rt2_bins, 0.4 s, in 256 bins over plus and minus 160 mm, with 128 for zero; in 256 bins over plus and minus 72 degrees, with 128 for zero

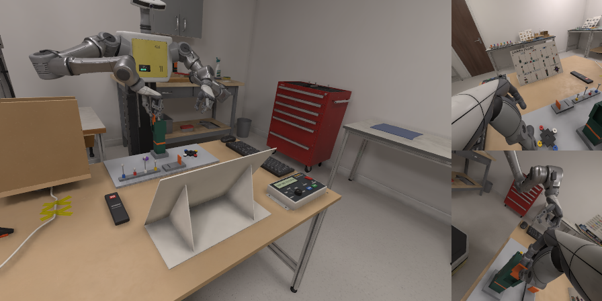R 563 -155 239, 0 5 -100, 2 100 5, 2, tips 17 40 134, 25 58 135, 7 58 135, -11 46 60. L 596 80 244, 0 -41 -91, -100 0 0, 22, tips 15 -24 122, 17 -78 123, 7 -47 80, -11 -44 71. Base. Camera 1585 -525 557, -70 58 -42, 60 80 10

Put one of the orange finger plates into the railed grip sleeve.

0 128 128 128 128 128 128 207 127 121 128 128 136 128 128 136 128 128 126 133 128 128 128 128 128 128 201 128 128 128 128 128 128 128 128 128 128 128 128 128 128 128
